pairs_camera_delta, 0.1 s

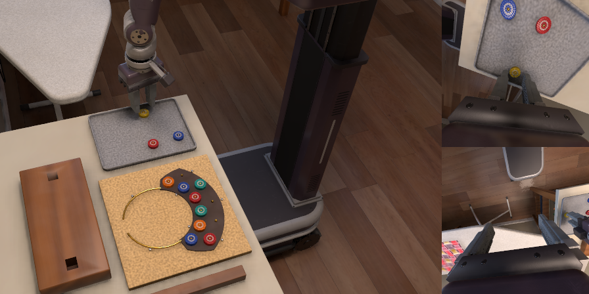R -156 -435 1288, -7 66 75, 36 72 -60, 94. L -190 -107 1251, -8 66 75, -81 39 -44, 31. Base. Camera 924, 7 -66 -75

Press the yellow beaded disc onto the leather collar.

R: position x=+0 y=+0 z=+0 | L: position x=-1 y=+2 z=+1 rotation rx=+0.1 ry=+0.0 rz=+0.1 | base forward=+0 left=+0 turn_left=+0.0
